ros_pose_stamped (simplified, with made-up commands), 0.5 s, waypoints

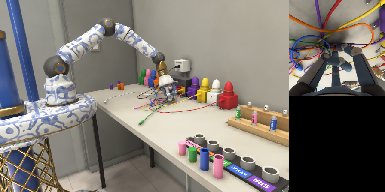R 626 -133 16, 11 -29 -95, 34 -89 31, 16, tips 0 28 102, 10 0 144, -10 0 144. Base. Camera -63 -1060 360, 47 85 -26, 86 -50 -7
pose: {position: {x: 0.6255, y: -0.1326, z: 0.0164}, orientation: {x: 0.972, y: 0.177, z: 0.029, w: 0.153}}
gripper: {position: 0.0158}
thumb: {thumb_x: 0.0000, thumb_y: 0.0280, thumb_z: 0.1018}
index: {index_x: 0.0100, index_y: -0.0003, index_z: 0.1445}
middle: {middle_x: -0.0097, middle_y: 0.0000, middle_z: 0.1441}
base: {forward: 0.0000, left: 0.0000, turn_left: 0.000}

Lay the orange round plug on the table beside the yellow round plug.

pose: {position: {x: 0.6324, y: -0.1500, z: 0.0289}, orientation: {x: 0.972, y: 0.177, z: 0.029, w: 0.153}}
gripper: {position: 0.0179}
index: {index_x: -0.0111, index_y: -0.0040, index_z: 0.1316}
middle: {middle_x: 0.0103, middle_y: -0.0037, middle_z: 0.1322}
